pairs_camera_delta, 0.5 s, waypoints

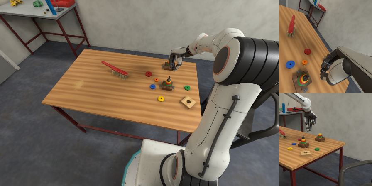R 258 -195 882, 0 59 81, -34 -76 56, 16, tips 21 45 177, 34 83 178, 9 83 178, -14 60 80, -31 59 73. Base. Head 12 54. Camera 772, 0 -58 -81

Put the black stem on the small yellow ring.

position x=+18 y=-112 z=+114 rotation rx=+1.1 ry=+1.1 rz=+1.6 grip=-15 thumb thumb_x=+1 thumb_y=+14 thumb_z=-4 index index_x=-1 index_y=-6 index_z=-2 middle middle_x=+0 middle_y=-7 middle_z=-3 ring ring_x=+0 ring_y=+0 ring_z=+0 little little_x=+1 little_y=+0 little_z=+0 | base forward=+0 left=+0 turn_left=+0.0
